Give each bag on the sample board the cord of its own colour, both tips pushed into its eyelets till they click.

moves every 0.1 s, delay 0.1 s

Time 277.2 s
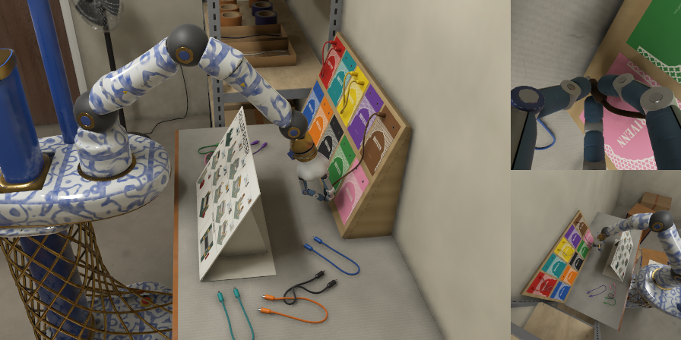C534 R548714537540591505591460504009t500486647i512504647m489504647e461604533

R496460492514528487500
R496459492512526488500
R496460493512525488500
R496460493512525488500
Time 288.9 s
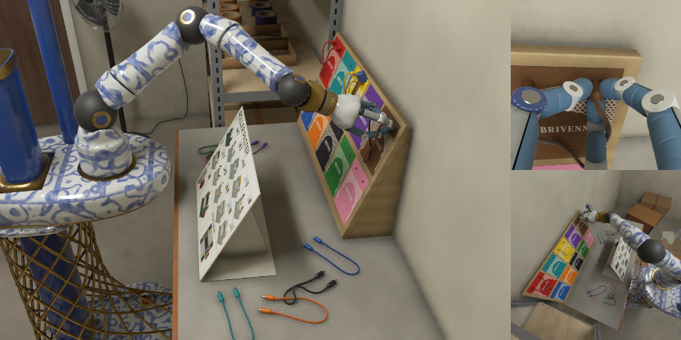C534 R580655527592538501486536408006t500488646i509507646m491505645e460608574

Rt500511495i486491491m512493493
Rt500512494i484490490m513492492
Rt500514493i482489488m515491490
hold
Ri483489489
R499499500t500509495i488492492m510494494
R500500500t500500498i499498497m500500498
Rt500494500i506502500m493504501
R498499500t500493500i507503500m492505501
R494497500t500493501i507503501m492504502
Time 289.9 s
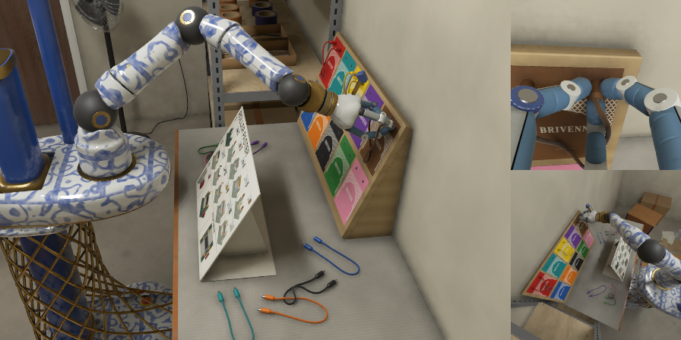C534 R580655527592538501486536408010t500486646i511507646m489506645e461608574

R490495500t500497501i503502501m497502501
R484492501i501500500
R476489502t500501500
R467484503e475478509
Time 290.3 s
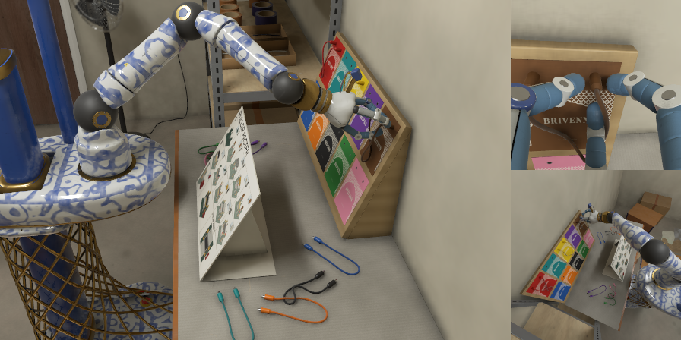C534 R576653528592538501486536408024t500480647i517510647m483510647e457605576

R462483503e471476509
R475490502
R492497500
hold
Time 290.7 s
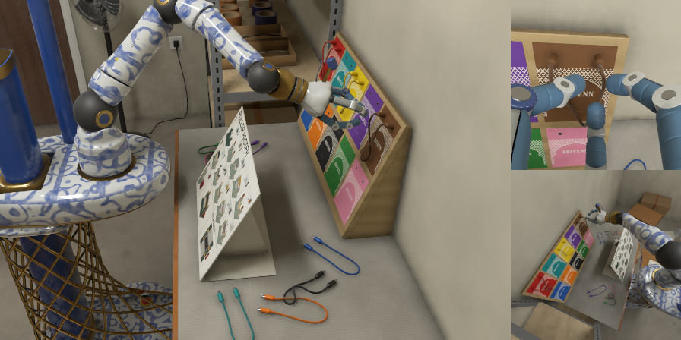C534 R562647529593538501486536408023t500481647i517509646m483510647e447596579

hold
hold
hold
B500498500
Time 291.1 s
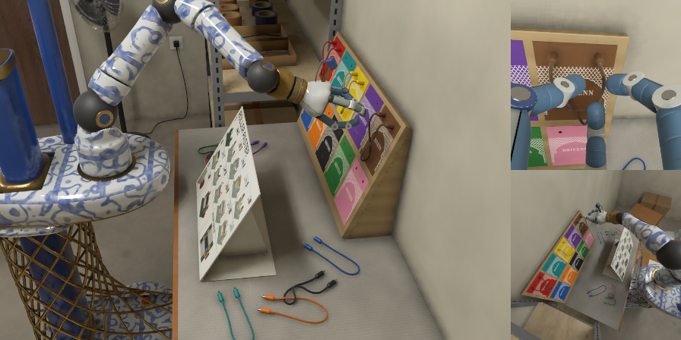C534 R562647528592538501486536408023t500481647i517509646m483510647e447596579

B500489500
B501477500
B501466500
B501459500
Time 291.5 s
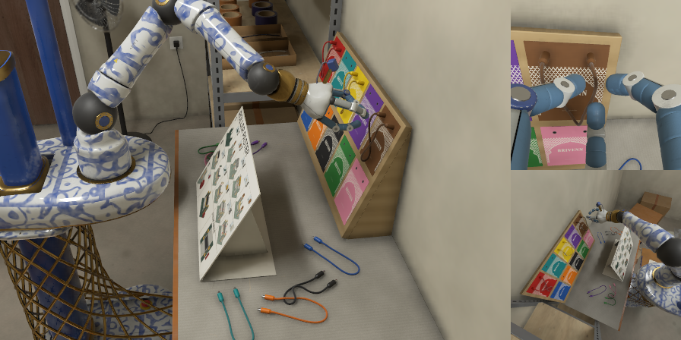C534 R563647524592538501486536408023t500481647i517509646m483510647e448596574

B501459501
B501466501
B501477500
hold
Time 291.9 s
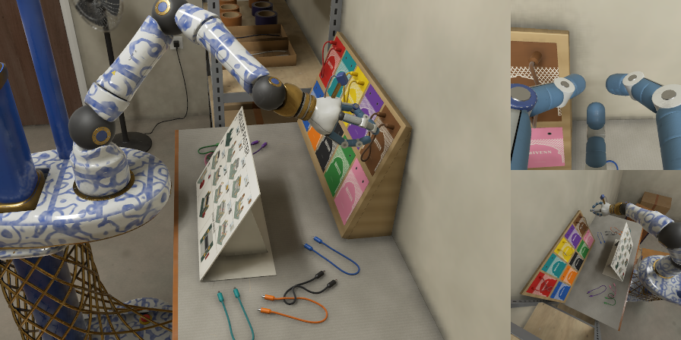C534 R565647506592539501486536408023t500481647i517509646m483510647e450596557

hold
hold
hold
hold
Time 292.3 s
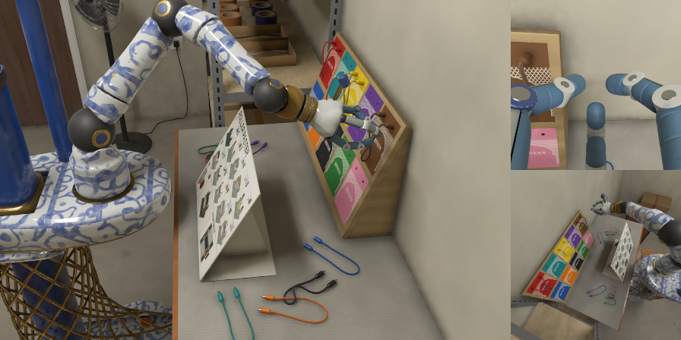C534 R566647505592538501486536408023t500481647i517509646m483510647e451596554

hold
hold
hold
hold
R500503500499499501500
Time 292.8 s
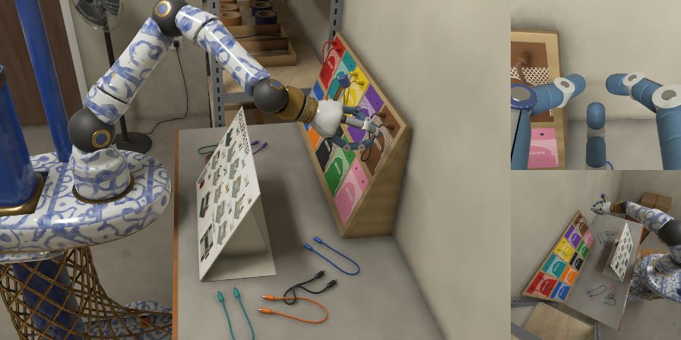C534 R566647504592539501486536408023t500481647i517509646m483510647e451596554

R501512499498496504500
R502523497497493507500
R501534495495490511500e517508483
R497545492494487515500e520509476
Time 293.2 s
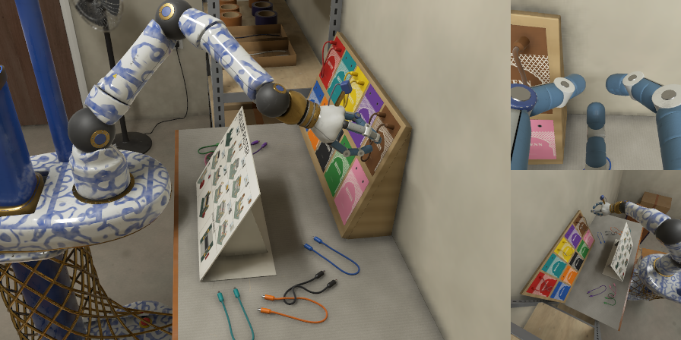C534 R566653504590544505489532406023t500481647i517509646m483510647e454598553

R491555487495484518500e524513469
R483562483497482521500e525516462
R472566478499481524500e524518455
R461565472501481525500e521519448
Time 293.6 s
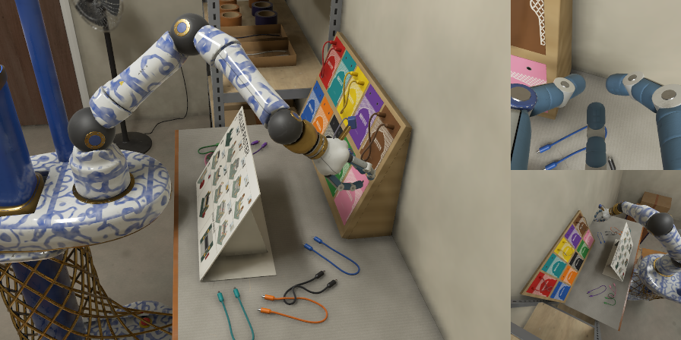C534 R562677499572566520505524403023t500481647i517509646m483510647e464603539

R451561467503481526500e517521443
R442554464505481526500e511522439
R436546461507482525500e505524438
R434536459507484523500e498523439
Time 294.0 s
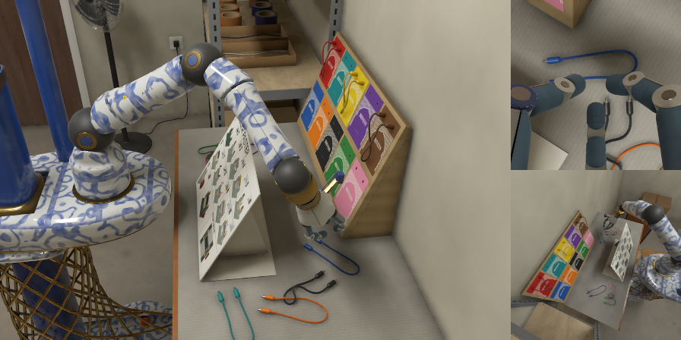C534 R540705486534586538522532408023t500481647i517509646m483510647e471612515

R435527459507487520500e492520442
R439519461507489518500e488519448
R445512464507491515500e487519454
R452508468505493512500e486515463
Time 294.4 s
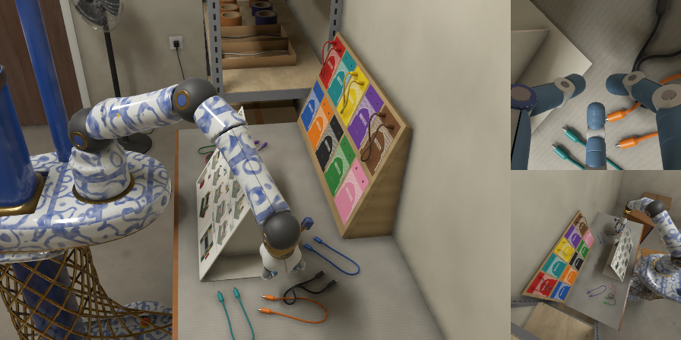C534 R511718469499586551528549418023t500481647i517509646m483510647e468621490

R461505474504495510500e486513470
R473503481503497507500e489510479
R485501489501498504500e495506488
R494500496
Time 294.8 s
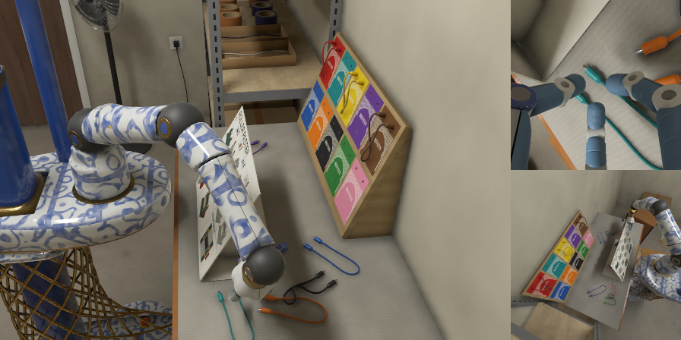C534 R493721457483581555527558423023t500481647i517509646m483510647e462626476

hold
hold
hold
R498510508506500502500
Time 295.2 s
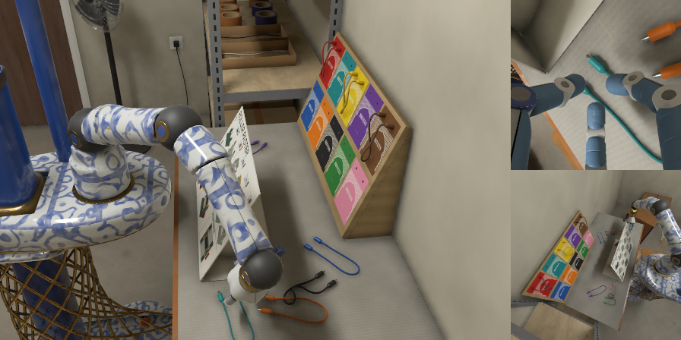C534 R492721455481581555527558423023t500481647i517509646m483510647e462626475

R496521514512501504500
R496525515514501505500
R495523514512501504500
R497518511507501502500
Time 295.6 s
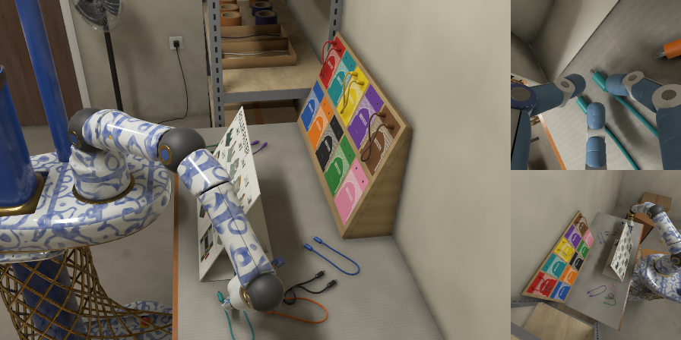C534 R490729461477570568522572434023t500481647i517509646m483510647e463637471

R498512507
R499506503
Ri500502501
hold
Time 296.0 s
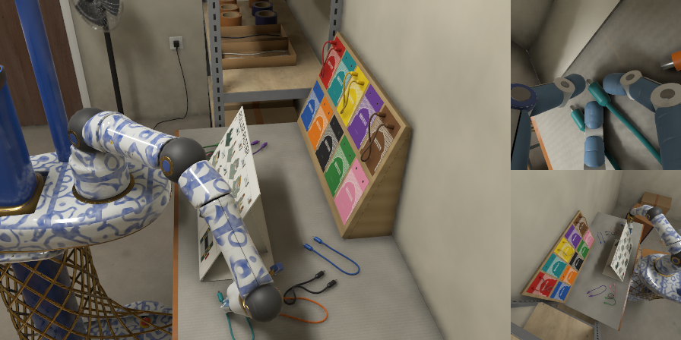C534 R489733464476567571521575437020t500481647i516506645m484507646e463643470

Ri501504502m499504502
R499502501500499500500i501505502m499505502
R499503501500498500500i501506502
R500504501500496500500m499506502
Ri501507502m499507502
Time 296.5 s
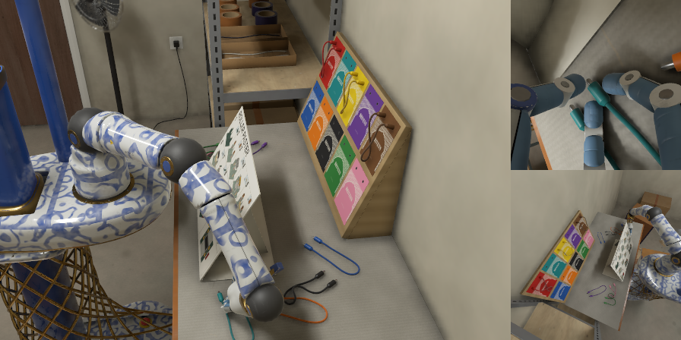C534 R489733464475567570523575437019t500481647i516506646m484506646e463643470

Ri502508502
Ri502509503m499509502
Rm499510502
Rt500506500i490497500m511497499
Ri485496497m515496496
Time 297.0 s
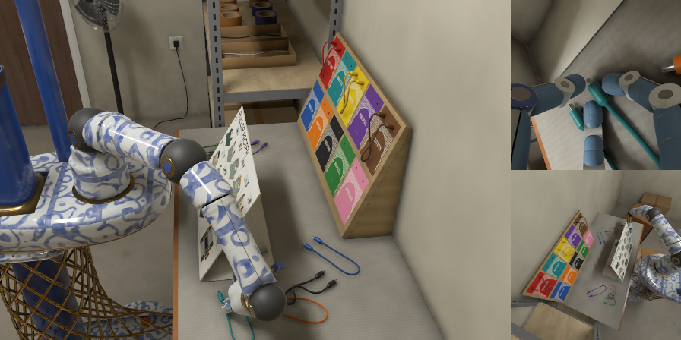C534 R489733464474567570524575438019t500481647i515506646m484506646e463644470

Ri484498495
Ri479498491m512498495
Rt500503499i479499490
Rt500504499
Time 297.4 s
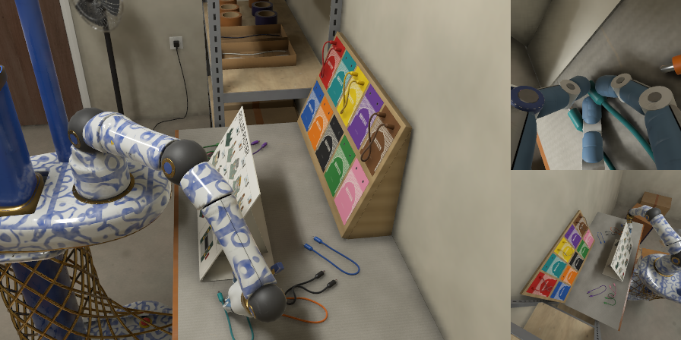C534 R489734464474567570524575438009t500485647i510502646m487502646e463644470

R499501500t500505498i482500491m513500495
Rt500505498i482500492m514500495
hold
Rt500504498
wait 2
R499498500
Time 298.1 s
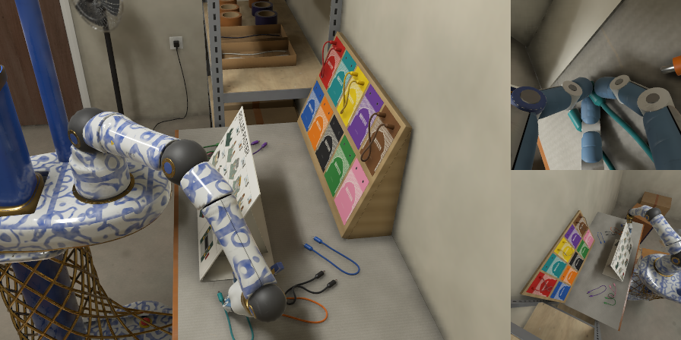C534 R489733464474566570524575438007t500488646i509502646m486502647e463644470

R499494500
R500490500
R500487500t500495502
R500486500t500492503
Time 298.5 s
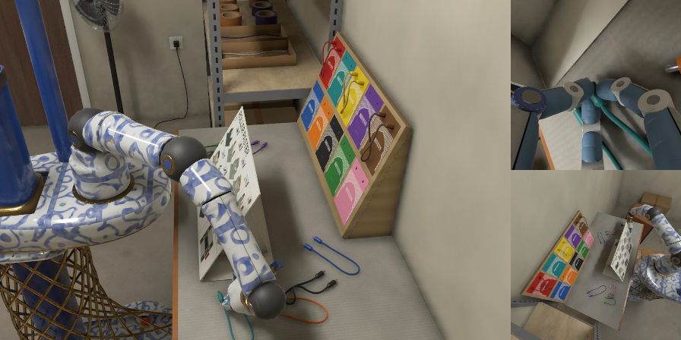C534 R489731464474567570524575438007t500490645i508505646m485503648e463642471

R500486500t500490503
R500491500t500499501
Rt500503499i484497492
Rt500505498
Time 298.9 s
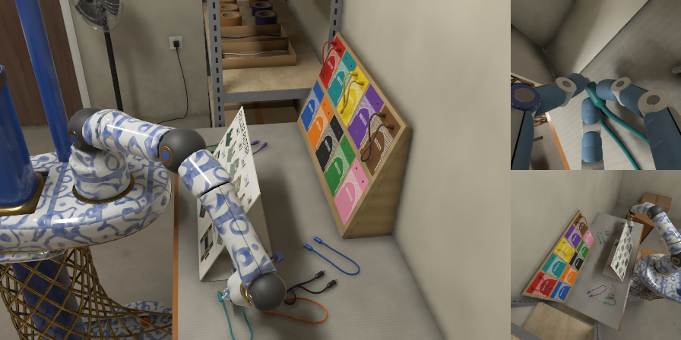C534 R489726464474567570524574438013t500481648i508505646m485503648e463638471

hold
hold
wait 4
R499482499499499500500
R499461498496498499500
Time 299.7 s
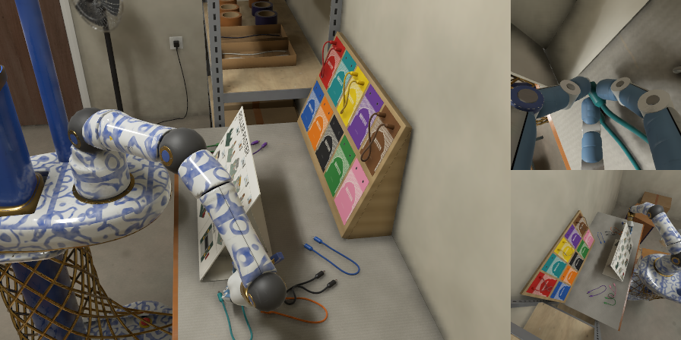C534 R489726464474567570524575438009t500486646i508505647m485503648e463638471

R499446499490494496500
R499437499483489493500
R498432500475483490500
R498431501469479487500
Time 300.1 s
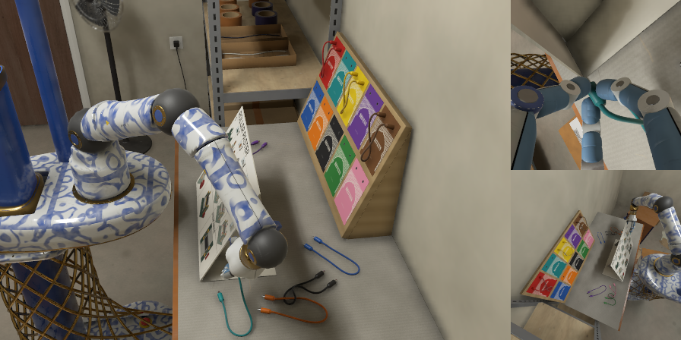C534 R489704463473578556534562430009t500486646i508505647m485503648e459615481

R498431501470480487500
R498431500474482487500
R498432499476483486500
R501435500477482486500
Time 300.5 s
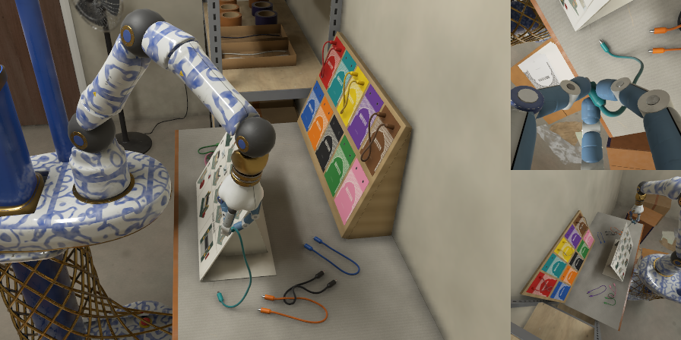C534 R488675462483598510564519426009t500486646i508505647m485503648e441585506

R516446504477479487500
R533460506477476489500
R547478508479475493500
R554492510482477496500
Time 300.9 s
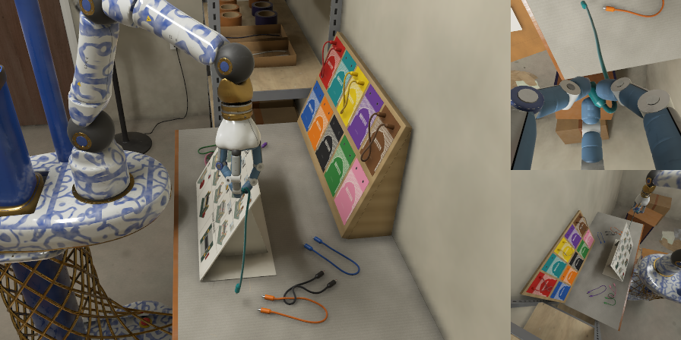C534 R495651462506596473585481450009t500486646i508505647m485503648e422575517

R557500511484478497500
R555502512485478497500
R547501523485476497500
R538501535486473496500
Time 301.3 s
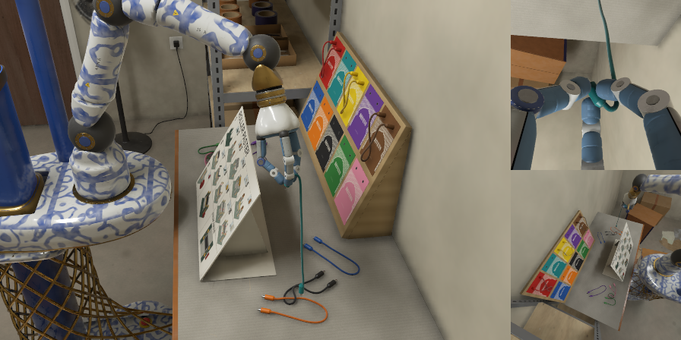C534 R519649466523586455594468488009t500486646i508505647m485503648e430577520

R519501547489472497500
R502501554491473498500
R494500556492474499500
R493501556493474499500
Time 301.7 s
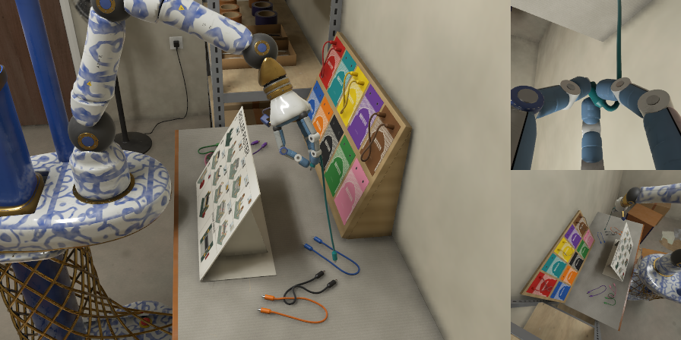C534 R529649486546577455588466533009t500486646i508505647m485503648e424575524

R493501556493473498500
R492501555493473498500
R492501555494473498500
R493501555494473497500
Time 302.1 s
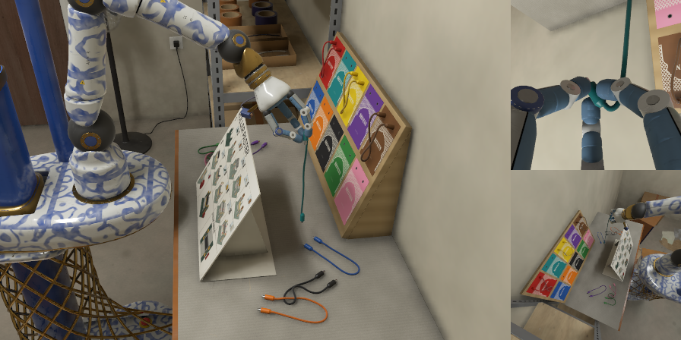C534 R526649511564570469566470569009t500486646i508505647m485503648e412572526

R492500554494474497500
R492500555494474497500
R493501555495473496500
R494501554495474496500
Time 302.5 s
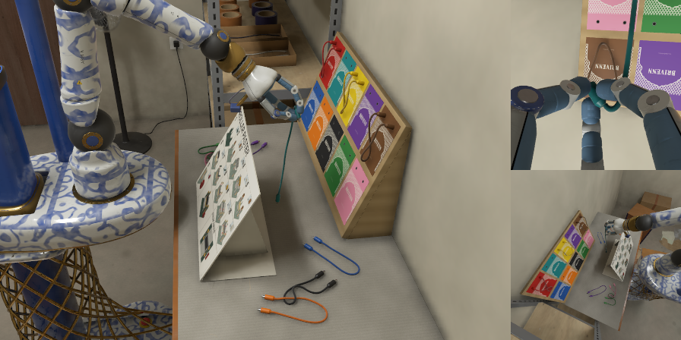C534 R523649537576565491532476592009t500486646i508505647m485503648e405572525

R494501554495474497500
R494501555496474497500
R494501554496475496500
R494500554496474496500
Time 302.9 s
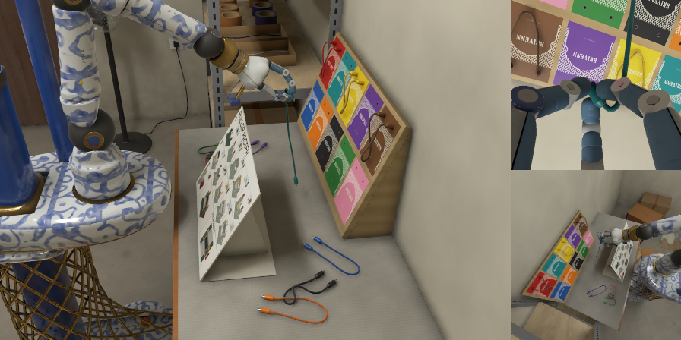C534 R520649562578561517492484598009t500486646i508505647m485503648e404572526

R495500554497475496500
R496500555497475497500
R499499554498475496500
R506498553498475496500
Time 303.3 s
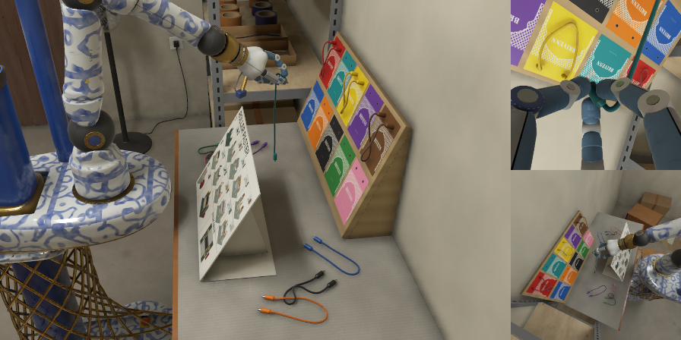C534 R516649587570558542454491589009t500486646i508505647m485503648e410572529

R520498547497476494500
R535498540496477491500
R548498529495480489500
R555499518495483488500
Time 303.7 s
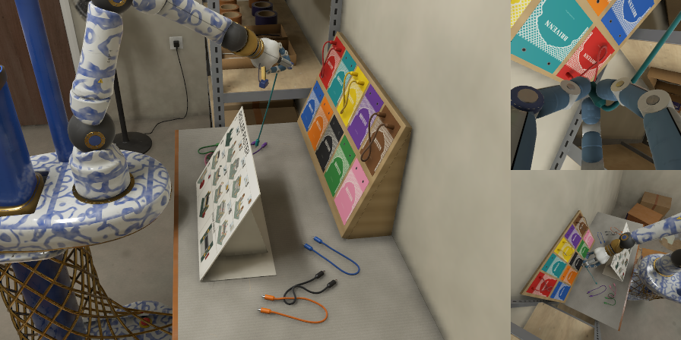C534 R523649610555556562425502566009t500486646i508505647m485503648e425576536

R558501511496488490500
R559503506497492492500
R553505504499496495500
R546507503500500497500
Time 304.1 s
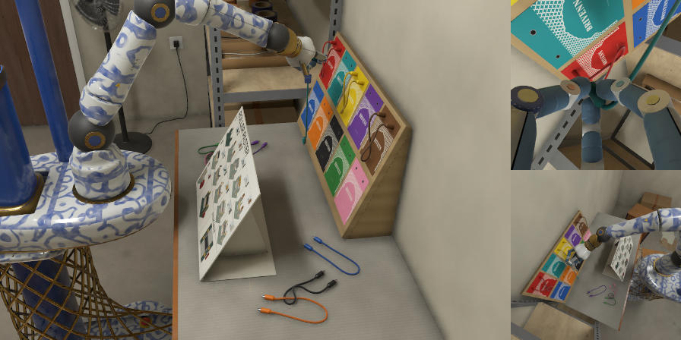C534 R547650617549554569414517548009t500486646i508505647m485503648e446588543

R534506502
R523505501
R512503499
hold
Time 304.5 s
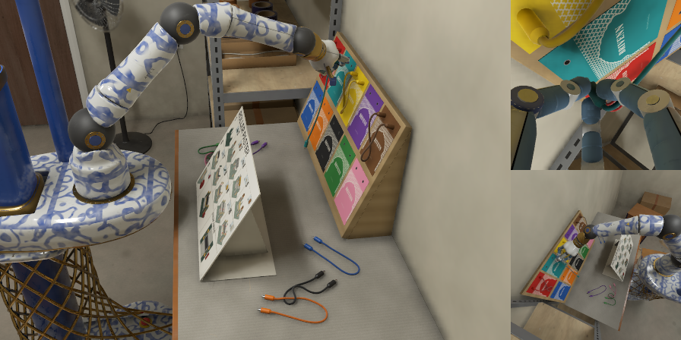C534 R561653618549553569414519547009t500486646i508505647m485503648e457598548

hold
hold
hold
hold
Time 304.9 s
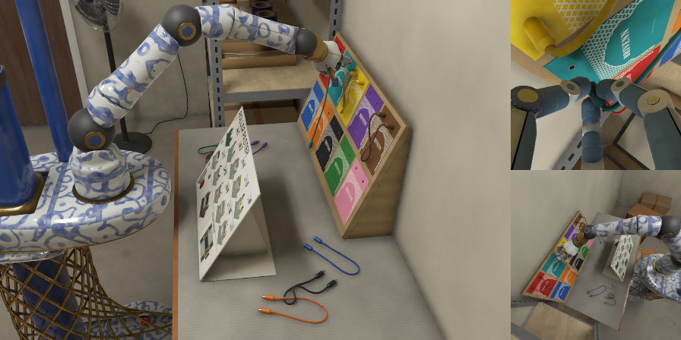C534 R562653618550552569414519548009t500486646i508505647m485503648e457599547

R501499499
hold
hold
R500499500
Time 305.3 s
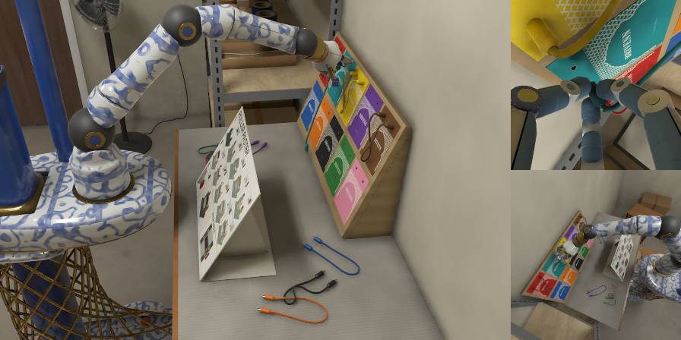C534 R563653618550552569414519548009t500486646i508505647m485503648e457599547

hold
hold
hold
hold
